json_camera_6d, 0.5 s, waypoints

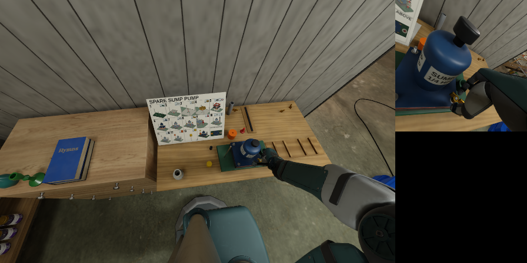R 344 154 705, -2 51 86, 46 -76 46, 14, tips 15 27 124, 16 66 125, 7 44 65. Base. Head 83 62. Camera 1635, 0 -47 -88
{"arm": {"position": [0.344, 0.154, 0.705], "rotation": [-0.890, -0.398, 0.222, 0.456, -0.759, 0.465], "gripper": 0.014, "thumb": [0.015, 0.027, 0.124], "index": [0.016, 0.066, 0.125], "middle": [0.007, 0.044, 0.065]}, "base": [0.000, 0.000, 0.000], "head": [1.451, 1.081]}

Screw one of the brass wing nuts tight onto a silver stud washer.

{"arm": {"position": [0.344, 0.148, 0.692], "rotation": [-0.890, -0.398, 0.222, 0.456, -0.759, 0.465], "gripper": 0.025, "thumb": [0.015, 0.016, 0.125], "index": [0.016, 0.077, 0.125], "middle": [0.007, 0.043, 0.074]}, "base": [0.000, 0.000, 0.000], "head": [1.450, 1.081]}
